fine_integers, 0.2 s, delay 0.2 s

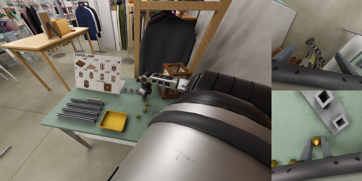R 343 -471 14, 0 0 -100, 8 -100 0, 24. L 240 400 331, 0 0 -100, 79 -62 0, 110. Base. Head -50 45. Camera 92 -62 574, 46 -54 -71, -77 -64 0
34257,-47057,1449,-31361,-1182,-21,2369,23971,40020,33121,28252,13716,-15,11000,0,0,0,-8718,7839

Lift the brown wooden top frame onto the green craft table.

34237,-47076,1619,-31360,-1184,-2,4170,23967,40012,33128,28254,13718,-17,11000,0,-1,0,-8689,7842
